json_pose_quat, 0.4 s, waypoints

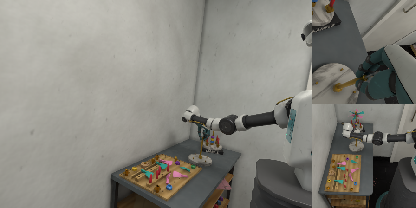R 476 -561 173, 0 0 -100, -79 -62 0, 3, tips 16 38 124, 24 55 124, 6 58 125, -10 43 56, -22 42 51. Base. Camera 205 742 545, 46 -88 -12, -88 -47 9
{"arm": {"position": [0.476, -0.561, 0.173], "rotation": [0.001, 0.900, -0.437, 0.001], "gripper": 0.003, "thumb": [0.016, 0.038, 0.124], "index": [0.024, 0.055, 0.124], "middle": [0.006, 0.058, 0.125], "ring": [-0.010, 0.043, 0.056], "little": [-0.022, 0.042, 0.051]}, "base": [0.000, 0.000, 0.000]}

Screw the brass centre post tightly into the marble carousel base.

{"arm": {"position": [0.472, -0.562, 0.173], "rotation": [0.001, 0.961, -0.275, -0.001], "gripper": 0.006, "index": [0.024, 0.057, 0.124], "middle": [0.006, 0.060, 0.125], "little": [-0.021, 0.042, 0.051]}}
